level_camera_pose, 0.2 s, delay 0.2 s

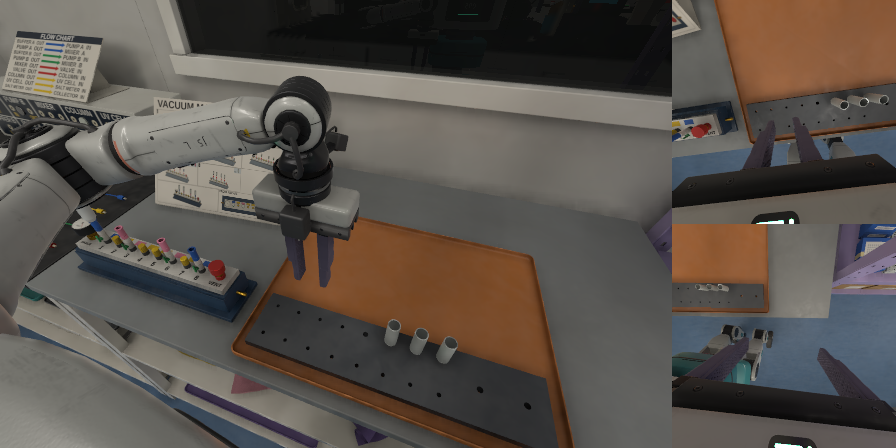R 389 129 -15, 0 100 0, 89 0 -45, 128. L -39 371 291, 0 100 0, 95 0 -33, 33. Base. Head 27 42. Camera 533, 0 67 74, 100 0 0
R597532246500600500589500455128 L490593323500600500595500467033 B500500500 E500500

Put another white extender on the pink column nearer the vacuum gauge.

L513598315501600500594499467033 E501500
